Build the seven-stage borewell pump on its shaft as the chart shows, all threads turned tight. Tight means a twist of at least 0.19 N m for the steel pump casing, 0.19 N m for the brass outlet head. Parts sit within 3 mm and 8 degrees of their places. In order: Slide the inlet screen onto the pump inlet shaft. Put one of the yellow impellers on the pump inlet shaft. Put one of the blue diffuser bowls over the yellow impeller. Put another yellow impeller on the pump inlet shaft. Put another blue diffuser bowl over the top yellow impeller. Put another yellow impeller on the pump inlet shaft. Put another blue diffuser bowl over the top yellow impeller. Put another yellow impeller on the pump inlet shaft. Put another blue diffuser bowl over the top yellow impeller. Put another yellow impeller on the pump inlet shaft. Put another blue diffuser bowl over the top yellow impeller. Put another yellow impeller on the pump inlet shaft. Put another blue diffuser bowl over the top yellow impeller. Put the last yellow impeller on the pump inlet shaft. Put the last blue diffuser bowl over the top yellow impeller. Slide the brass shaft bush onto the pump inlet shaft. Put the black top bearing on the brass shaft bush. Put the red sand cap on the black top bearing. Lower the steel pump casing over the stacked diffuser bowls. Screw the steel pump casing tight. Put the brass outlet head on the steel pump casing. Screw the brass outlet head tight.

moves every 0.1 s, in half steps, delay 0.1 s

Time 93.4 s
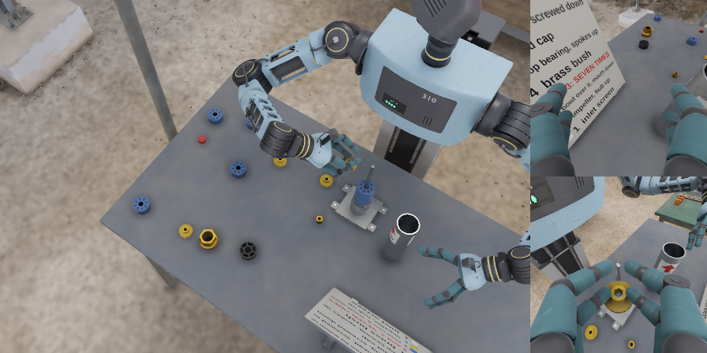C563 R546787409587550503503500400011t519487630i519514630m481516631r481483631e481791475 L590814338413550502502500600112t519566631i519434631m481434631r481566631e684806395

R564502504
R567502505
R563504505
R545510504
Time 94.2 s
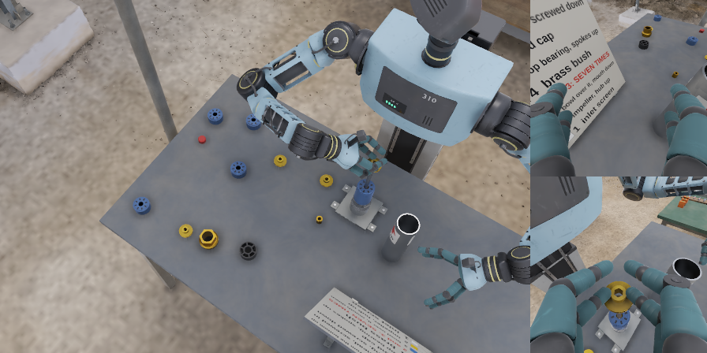C563 R562791409587550503503501400011t519487630i519514630m481516631r481483631e484795471 L590815338413550502502500600112t519566631i519434631m481434631r481566631e684806395

R499530503
R499530503
R499530503
R499530503
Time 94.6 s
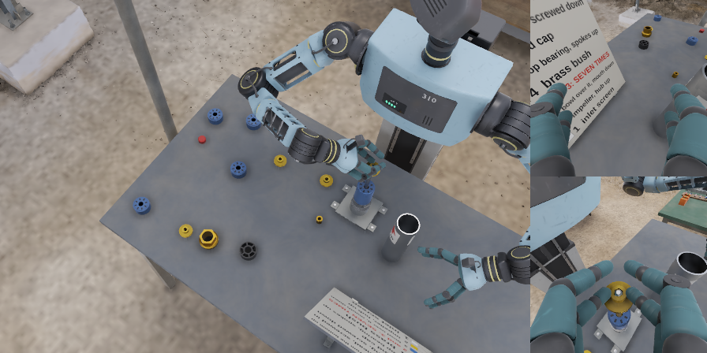C563 R562796409587550503503501400011t519487630i519514630m481516631r481483631e485796473 L590815338413550502502500600112t519566631i519434631m481434631r481566631e684806395

R501532502498500501500
R501536502
R499544503
R499560503
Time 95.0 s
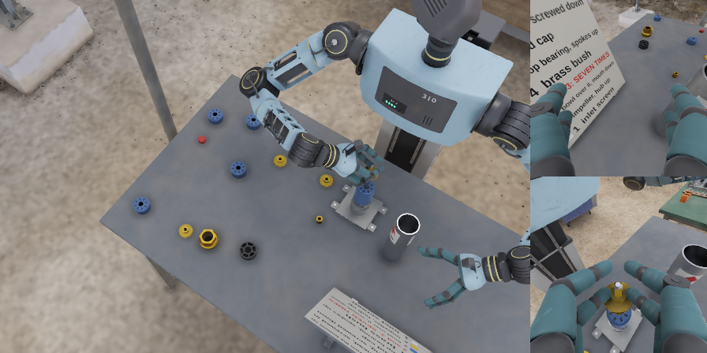C563 R562802409587550503503500400011t519487630i519514630m481516631r481483631e485798475 L590815338413550502502500600112t519566631i519434631m481434631r481566631e684806395

R500578504
R502586503
R501582502
R501562502
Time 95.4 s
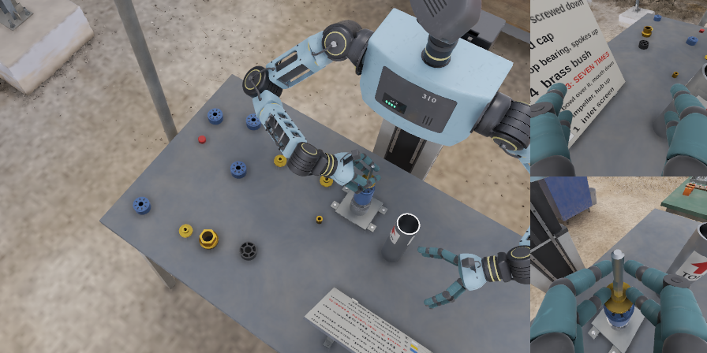C563 R562816409587550503503500400011t519487630i519514630m481516631r481483631e487801478 L590815338413550502502500600112t519566631i519434631m481434631r481566631e684806395

R499542503
R499522503
hold
R501502502
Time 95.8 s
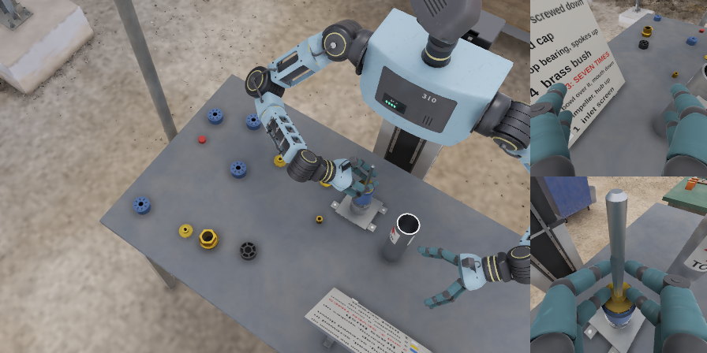C563 R561823409587550503503500400011t519487630i519514630m481516631r481483631e489803480 L590814338413550502502500600112t519566631i519434631m481434631r481566631e684806395

hold
R501502502500500500500
Rt500499500i500501500r500502500
Rt500490502i500510502m500508502r500493502
Rt500471503i500529503m500527503r500474503
Rt500460501i500540501m500539501r500462501
Rt500466499i500535499m500536499r500459499
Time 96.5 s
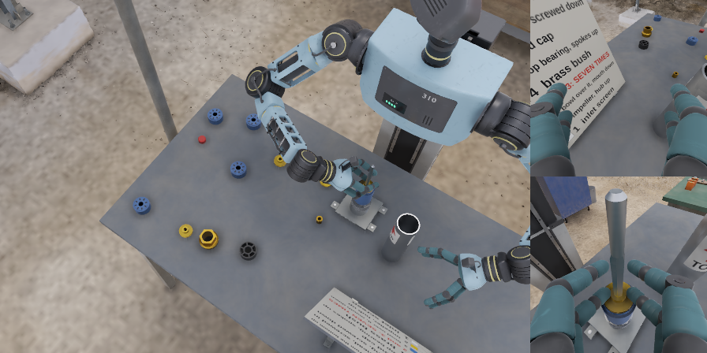C563 R561823409587550502503500400028t519477632i519522632m481521632r481480631e489803480 L590815338413550502502500600112t519566631i519434631m481434631r481566631e684806395

Rr500475497
Rr500489498
Rm500504499
R499498503
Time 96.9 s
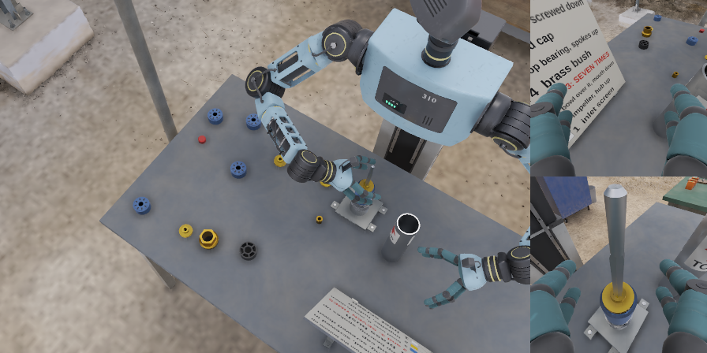C563 R562823409587550503503500400095t519444631i519555632m481556632r481443631e489803480 L590814338413550502502500600112t519566631i519434631m481434631r481566631e684806395

R492498503e494492502
R482496502r500501500e490488504
R456492502
R429490500
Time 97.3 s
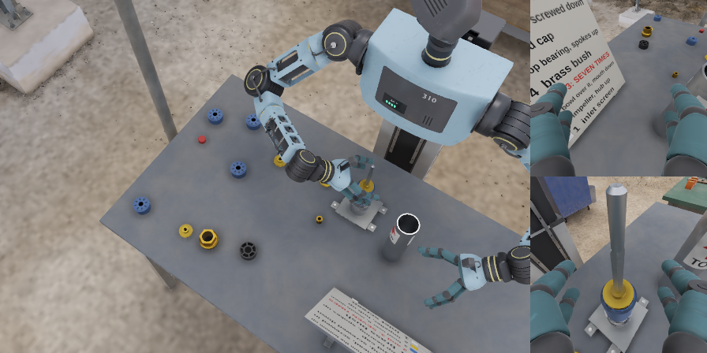C563 R560823409587550502503500400097t519443631i519556631m481557631r481443631e488802480 L590814338413550502502500600112t519566631i519434631m481434631r481566631e684806395

R405490499500506500500
R389494497500512500500
R378504494500522500500
R371514494500530500500
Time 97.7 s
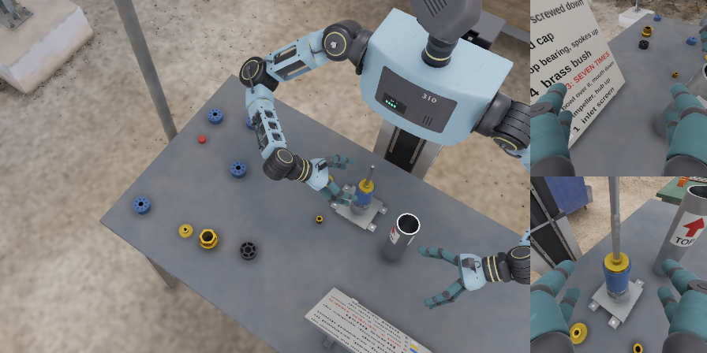C563 R543821408587550499498500400097t519443631i519556631m481557631r481443631e485798484 L590815338413550502502500600112t519566631i519434631m481434631r481566631e684806395

R367520492500538500500
R365522493500542500500
R366524494498544501500
R366528502499546503500
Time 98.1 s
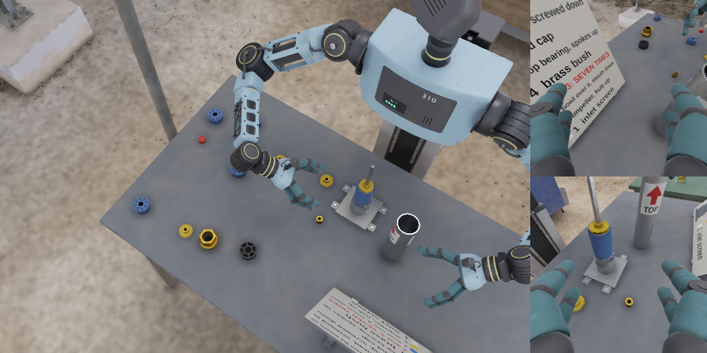C563 R523824407585549482480500402097t519443631i519556631m481557631r481443631e483793493 L590814338413550502502500600112t519566631i519434631m481434631r481566631e684806395

R369532517501546502500
R375536534501548502500
R383540555500548500500e500452568
R392544573501548502500
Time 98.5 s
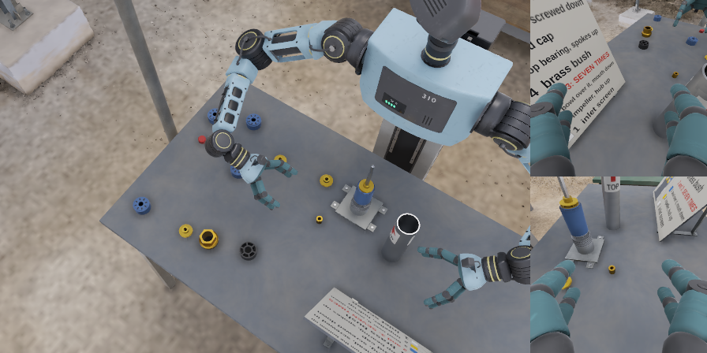C563 R497830409576549457451500413097t519443631i519556631m481557631r481443631e483788501 L590814338413550502502500600112t519566631i519434631m481434631r481566631e684806395

R405546589501546502500
R415546598501544502500
R423548603500542500500
R427546602500540500500
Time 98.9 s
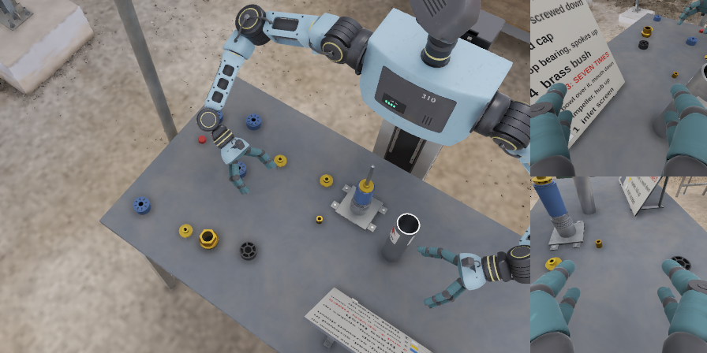C563 R482837421563549440431500428097t519443631i519556631m481557631r481443631e483777514 L590814338413550502502500600112t519566631i519434631m481434631r481566631e684806395

R442540584501532502500e499452517
R456534565501524502500e509486518
R468528551501520502500e513510520
R472528546500518500500e519522523
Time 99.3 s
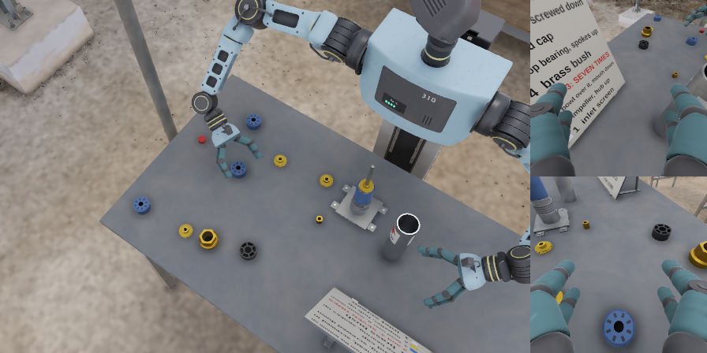C563 R470844436549550429418500443097t519443631i519556631m481557631r481443631e484767518 L590814338413550502502500600112t519566631i519434631m481434631r481566631e684806395

R479536534500514500500e522538519
R490544518500510500500e526556515
R499536503
R503520498
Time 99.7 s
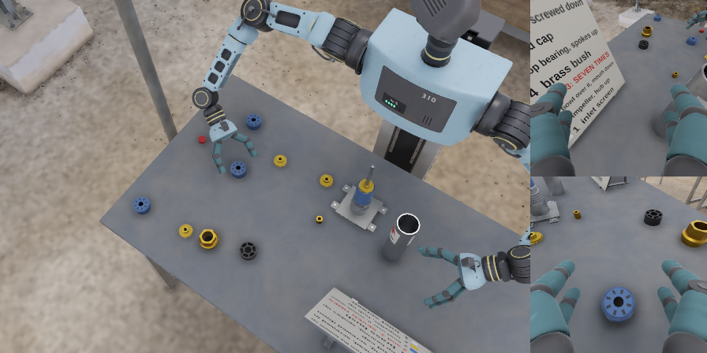C563 R466851443542550424413500451097t519443631i519556631m481557631r481443631e487773521 L590814338413550502502500600112t519566631i519434631m481434631r481566631e684806395

hold
hold
hold
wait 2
R501514502t500510500i500490500m500490500r500510500
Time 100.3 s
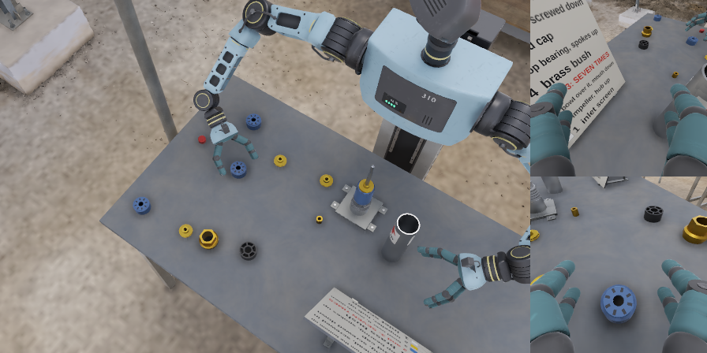C563 R466853442542550424413500452097t519443631i519556631m481557631r481443631e489777522 L590814338413550502502500600112t519566631i519434631m481434631r481566631e684806395

R500528504t500511500i500488500m500488500r500512500e516542499
R500536504t500511500e521554496
R500536504t500511500i500489500m500489500r500511500e520550494
R501530502t500511500i500489500m500489500r500511500e516542492
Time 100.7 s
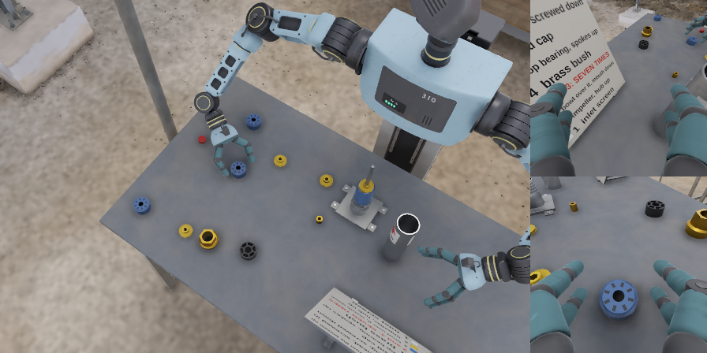C563 R466857443542550424413500451075t519454631i519546631m481546631r481454631e491782521 L590814338413550502502500600112t519566631i519434631m481434631r481566631e684806395

R503524501t500511500i500488500m500488500r500511500
R502514499t500510500i500489500m500489500r500511500
Rt500502500i500496500m500496500r500504500
Rt500504500i500496500m500496500r500504500
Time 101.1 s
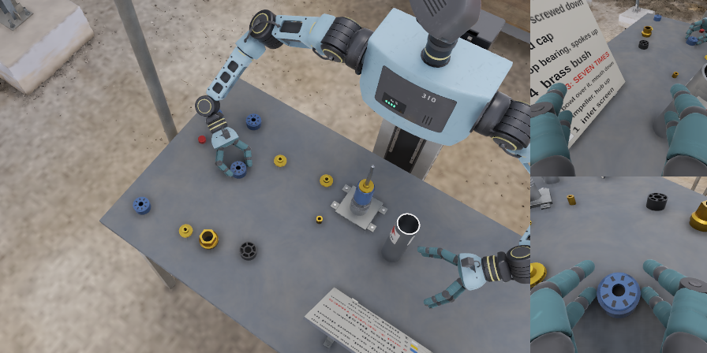C563 R466861442542550424413500451050t519467631i519534631m481534631r481466631e493788520 L590814338413550502502500600112t519566631i519434631m481434631r481566631e684806395

Rt500503499i500496499m500496499r500504499
hold
R501498502t500503499i500496499m500496499r500504499
R501492502t500499500i500500501m500498500r500502500
R501480502t500499500i500501500r500503500e504492510
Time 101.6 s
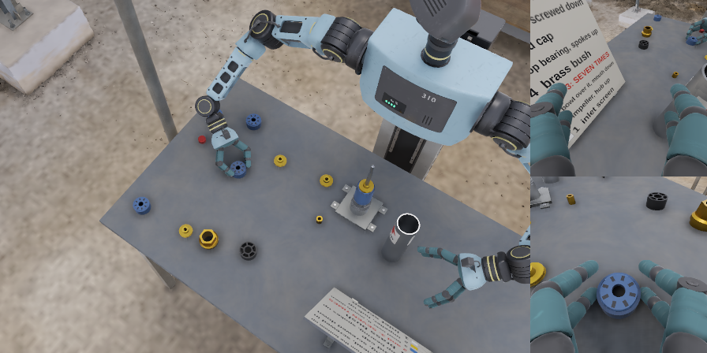C563 R466862442542550424413500452043t519470631i519530631m481533631r481467631e493789520 L590814338413550502502500600112t519566631i519434631m481434631r481566631e684806395

R503462501m500497500e507484519
R509446499500494500500r500504500e507480522
R524440492500482500500m500496500e499480513
R539438483500468500500m500495500r500504500
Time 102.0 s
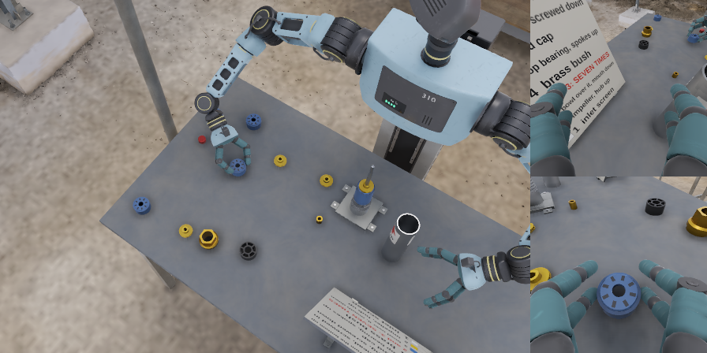C563 R466856443542550425413500451045t519469631i519531631m481533631r481467631e493786522 L590814338413550502502500600112t519566631i519434631m481434631r481566631e684806395

R558436473500460500500r500505500
R573432466500454500500m500495500
R587424462499456498500
R596418461499456498500m500494499r500506499
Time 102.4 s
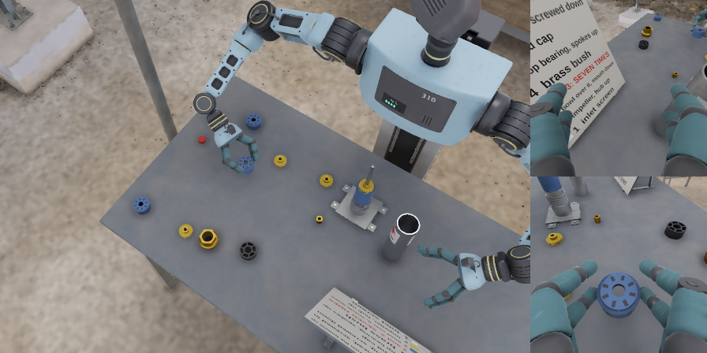C563 R475846438557551435425500434045t519469631i519531631m481532631r481468632e491781522 L590814338413550502502500600112t519566631i519434631m481434631r481566631e684806395

R602414459499460498500e476456489
R603412457499462498500
R603412457499464498500m500493499r500506499
R603412457499464498500r500507499
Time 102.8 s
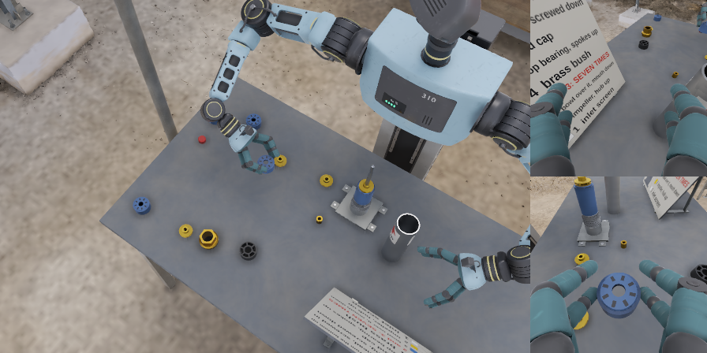C563 R492831431571551451443500418045t519469631i519531631m481532631r481468631e487774520 L590814338413550502502500600112t519566631i519434631m481434631r481566631e684806395

R603412457499466498500
R603412457497466499500
R603412457497466499500m500492499r500508499
R602412455499466498500r500508498
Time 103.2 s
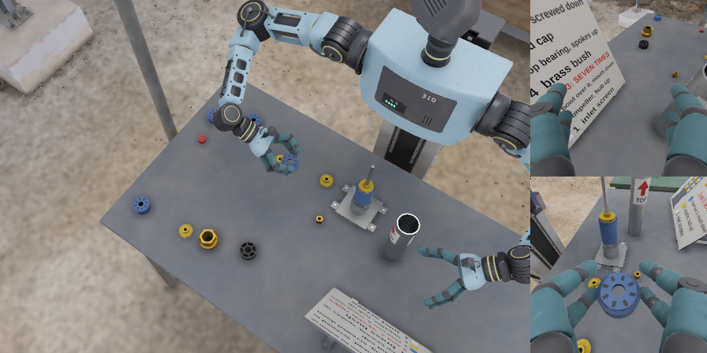C563 R509817424580550467462500408045t519469631i519531631m481532631r481468631e484776515 L590814338413550502502500600112t519566631i519434631m481434631r481566631e684806395

R603412454500466500500m500492498
R602412452500466500500
R602414455499464498500m500491498r500508498
R598416457499466498500r500509498e493530365
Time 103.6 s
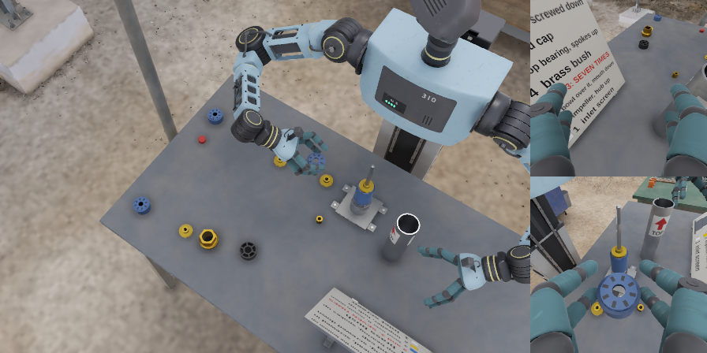C563 R525804417584550482479500402045t519469631i519531631m481532631r481468631e482789500 L590814338413550502502500600112t519566631i519434631m481434631r481566631e684806395

R586428464499472498500r500509499e495510380
R567444475499478498500m500491499
R541466486m500490499r500510499
R518484495499494498500
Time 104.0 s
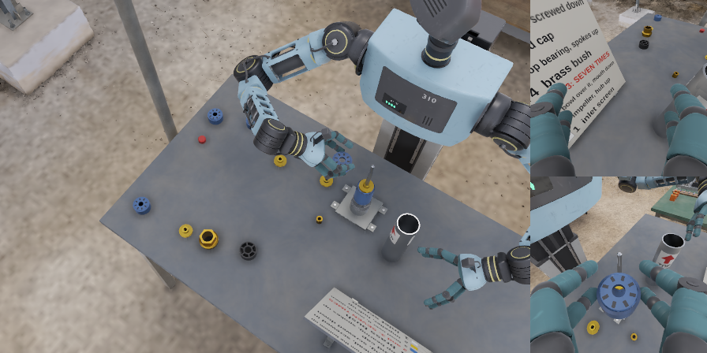C563 R542789410586551500500500400045t519469631i519531631m481532631r481468631e481792479 L590815338413550502502500600112t519566631i519434631m481434631r481566631e684806395

hold
hold
hold
Rm500489498r500511498
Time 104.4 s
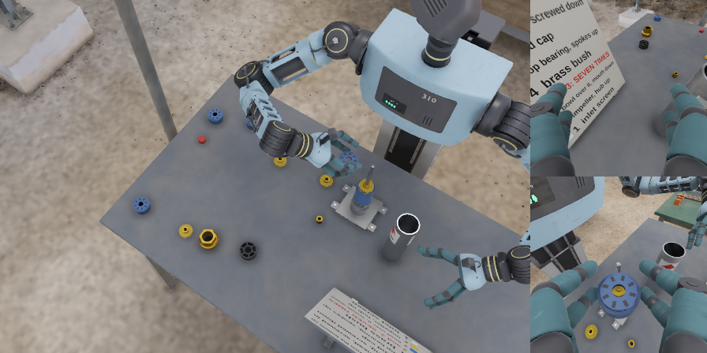C563 R544787409586550502503500400045t519469631i519531631m481532631r481468631e482792475 L590814338413550502502500600112t519566631i519434631m481434631r481566631e684806395

hold
R511498503
R528500503
R545500504m500488498
R557500504r500512499
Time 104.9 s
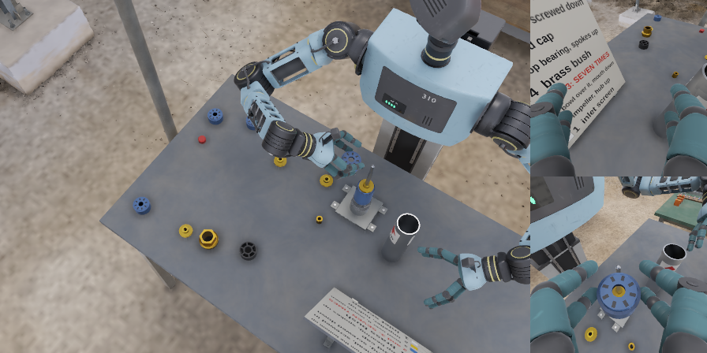C563 R547787409587550502503500400045t519469631i519531631m481532631r481468631e482793475 L590814338413550502502500600112t519566631i519434631m481434631r481566631e684806395

R561500504r500512498
R564500504
R554508504
R541520505r500513498
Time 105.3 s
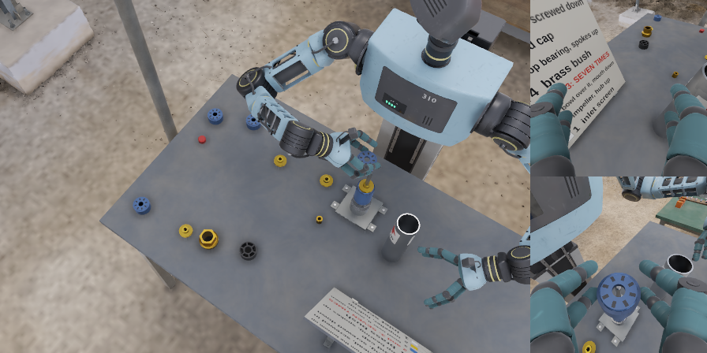C563 R558787409586550502503500400045t519469631i519531631m481532631r481468631e484795471 L590815338413550502502500600112t519566631i519434631m481434631r481566631e684806395

R524532504m500487498
R512540504m500487497
R504546502
R499550503
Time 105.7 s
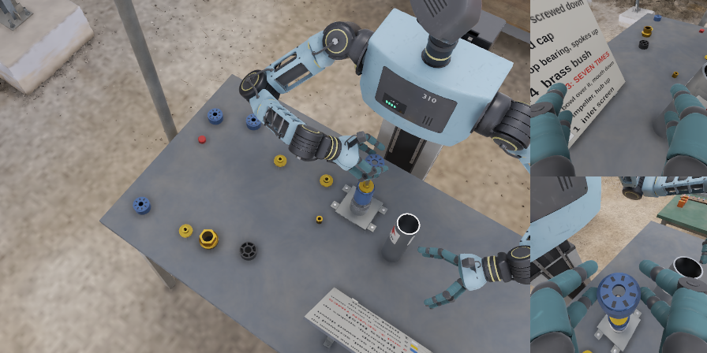C563 R562793409587550502503500400045t519469631i519531631m481532631r481468631e485797471 L590815338413550502502500600112t519566631i519434631m481434631r481566631e684806395

R499556503m500487497r500514497
R499568503
R499580503
R499586503m500486497
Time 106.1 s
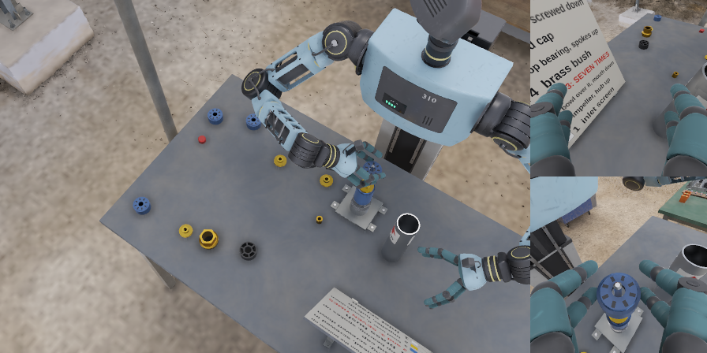C563 R562804409587550502503500400045t519469631i519531631m481531631r481468631e487800475 L590815338413550502502500600112t519566631i519434631m481434631r481566631e684806395

R499586503r500514497
R499582503
R499566503
R500548504
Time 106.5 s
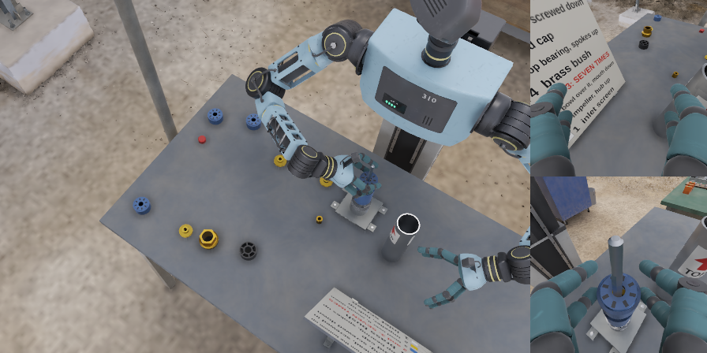C563 R562817409587549502503500400045t519469631i519531631m481531631r481469631e489804479 L590815338413550502502500600112t519566631i519434631m481434631r481566631e684806395

R501528502m500485497r500515496
hold
R501502502
hold
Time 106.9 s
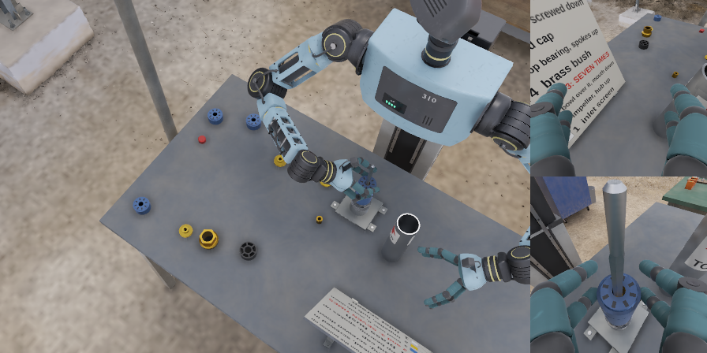C563 R562823409587550502503500400045t519469631i519531631m481531631r481469631e491805480 L590815338413550502502500600112t519566631i519434631m481434631r481566631e684806395

Rr500515497
Rm500484497
Rt500490500i500510500m500496499r500504499 L493498493
Rm500498499r500502499 L482498476
R497500502m500499499r500501499 L467498452
R489498502t500496500m500501500r500499500 L452498431
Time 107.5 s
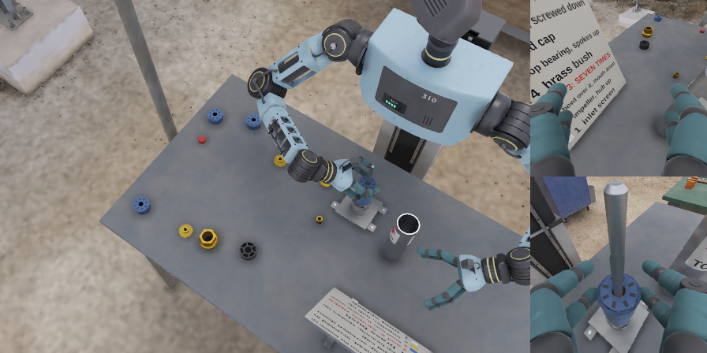C563 R562823409587550502502500400052t519465631i519534631m481532631r481468631e491805480 L589814337413550502502500600112t519566631i519434631m481434631r481566631e683806393

R472496501m500502500r500498500 L449498426
R446492501m500503500r500497500 L455498436
R420490496500504500500m500505500r500495500 L470498455
R403490488500512500500m500506500r500494500
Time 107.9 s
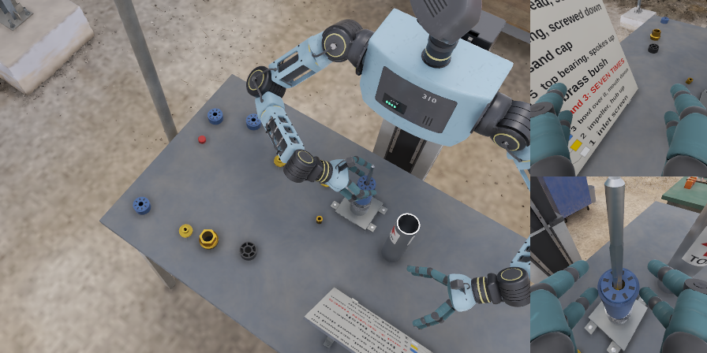C563 R558823409587550502502500400065t519459631i519540631m481534631r481466631e490804481 L581815325413550503503499600112t519566631i519434631m481434631r481566631e676805380

R405496477500522500500m500506500r500494500 L494498494
R417502465500534500500
R429508455498542501500
R436512451498546501500 L501498502
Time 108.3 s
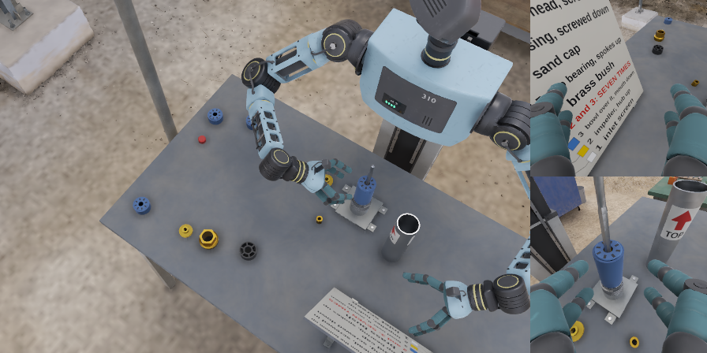C563 R542822405586550492491500400065t519459631i519540631m481540631r481460631e487800485 L578814322413550502502500600112t519566631i519434631m481434631r481566631e674805378

R440514450498546501500
R443514451500548500500
R443514451500548500500
R443514451500548500500
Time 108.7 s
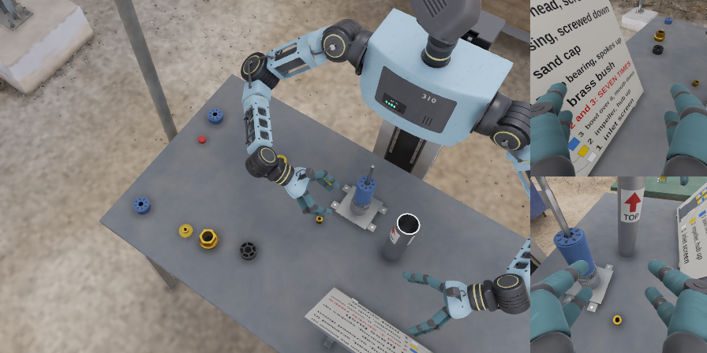C563 R531824396581550469465500406065t519459631i519540631m481541631r481459630e486799489 L578814322413550502502500600112t519566631i519434631m481434631r481566631e674805378

R444514453498548501500
R445514454498548501500e499494513
R442516456498548501500
R440516457500548500500
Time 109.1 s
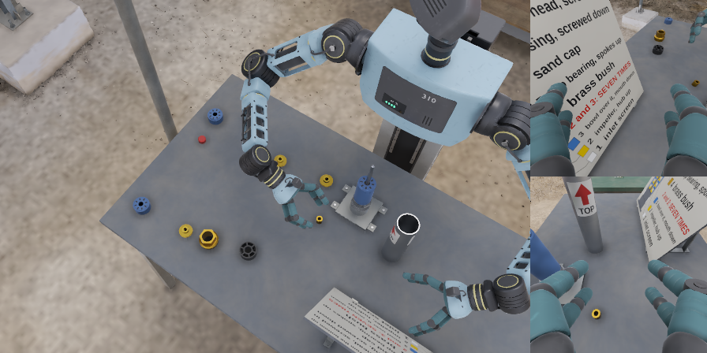C563 R520827386569550448440500420065t519459631i519540631m481541631r481459630e487799492 L578814322413550502502500600112t519566631i519434631m481434631r481566631e674805378

R438518461500548500500
R439520463500548500500
R436520467498548501500
R436522470498548501500
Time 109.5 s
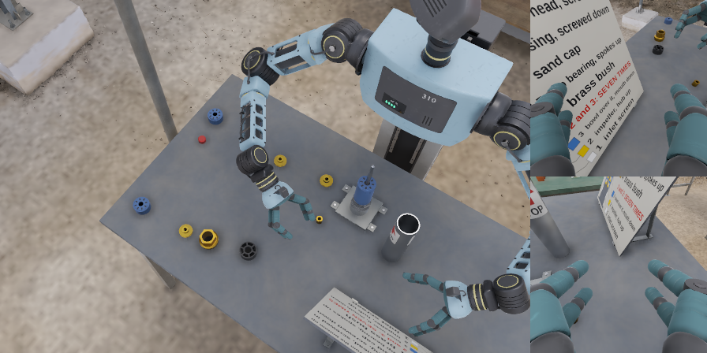C563 R509830379552550431420501440065t519459631i519540631m481541631r481459630e487799493 L578814322413550502502500600112t519566631i519434631m481434631r481566631e674805378

R434524473498548501500
R432524474498548501500
R431526477498548501500
R431528480500548500500
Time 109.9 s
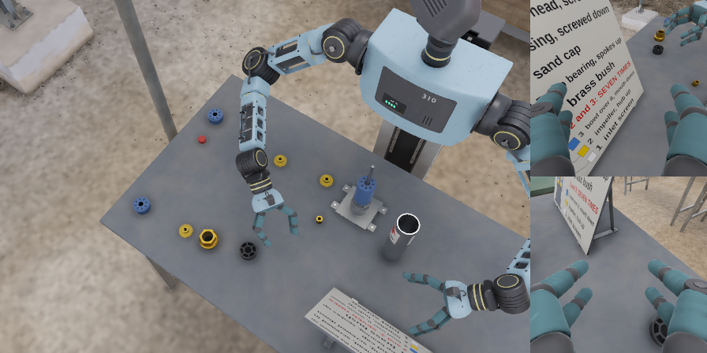C563 R496834373531550419407500464065t519459631i519540631m481541631r481459630e487799494 L578814322413550502502500600112t519566631i519434631m481434631r481566631e674805378

R429530481500548500500
R428528484500548500500
R427528482498548501500
R427528482498548501500
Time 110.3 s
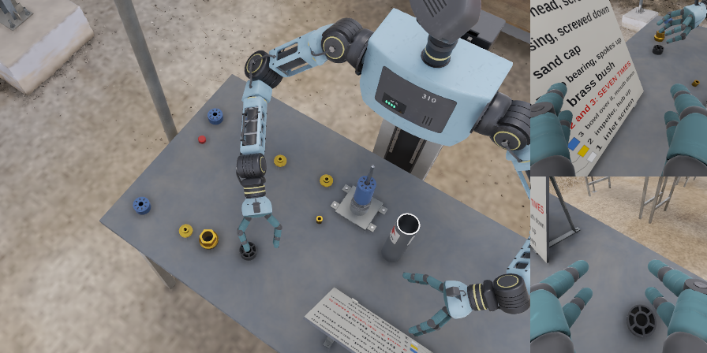C563 R483839369507550414400500492065t519459631i519540631m481541631r481459630e489802492 L578814322413550502502500600112t519566631i519434631m481434631r481566631e674805378

R429530481500548500500
R427530482501548502500
R434528485501544502500
R448522488501536502500
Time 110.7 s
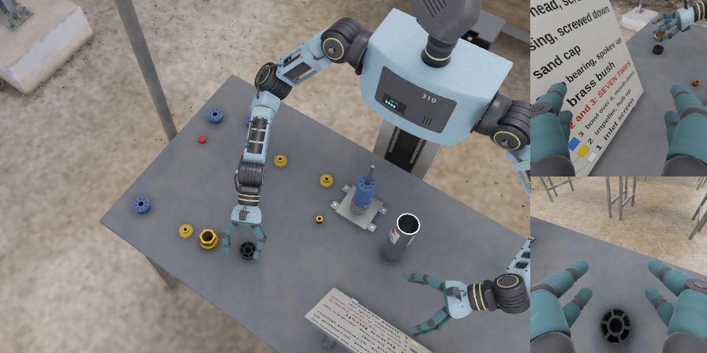C563 R470844366484550415402500519065t519459631i519541631m481541631r481459630e497811487 L578814322413550502502500600112t519566631i519434631m481434631r481566631e674805378

R467516492500526500500
R483508496
hold
hold
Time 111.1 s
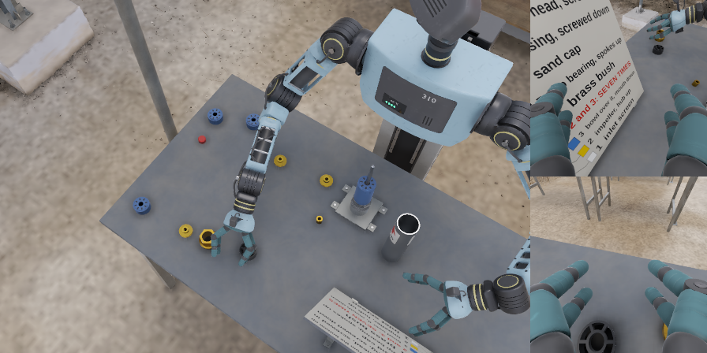C563 R462848364470550419406500535065t519459631i519541631m481541631r481459630e503816481 L579814322413550502502500600112t519566631i519434631m481434631r481566631e674805378

hold
B500496500
B500486499
B500471498
